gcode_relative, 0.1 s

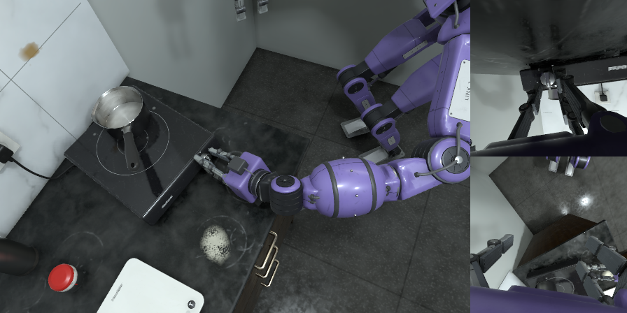R 574 -46 276, 0 0 -100, 0 100 0, 128. L 781 232 60, 52 -77 -36, 81 58 -7, 30. Camera 754 658 841, -4 -47 -88, -94 32 -13

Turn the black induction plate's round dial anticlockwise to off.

T1 G91 G1 X0.0 Y-0.1 Z0.0
T2 G91 G1 X-5.7 Y8.3 Z4.7 A0.0 B0.0 C0.0 S41.6
